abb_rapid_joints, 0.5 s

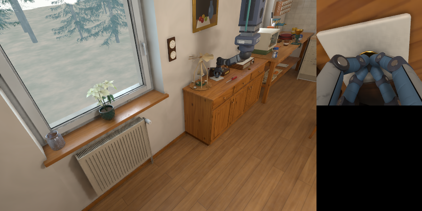R joints -48 52 35 -2 -81 -53, 381 435 -15, 6 8 -99, -24 97 6, 7, tips 0 -11 147, 10 0 148, 0 13 147, -13 0 147. Torso joints 609. Base. Camera -1796 -516 1073, 59 60 -55, 65 -75 -12
MoveAbsJ [-48.4,52.2,34.6,-1.8,-80.9,-53.4], vmax, fine, tool0;
g_MoveTo 7.5;
Set_thumb [0.0,-10.6,147.0];
Set_index [10.4,0.5,147.6];
Set_middle [-0.3,12.8,146.7];
Set_ring [-12.6,0.2,147.2];
Set_torso [609.1];
Set_base [0.0,0.0,0.0];

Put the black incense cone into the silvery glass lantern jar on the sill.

MoveAbsJ [-47.7,43.8,57.6,-6.4,-91.8,-49.2], vmax, fine, tool0;
g_MoveTo 4.5;
Set_thumb [0.0,-8.9,146.2];
Set_index [6.7,0.3,146.0];
Set_middle [-0.2,12.1,146.7];
Set_ring [-9.5,0.1,145.7];
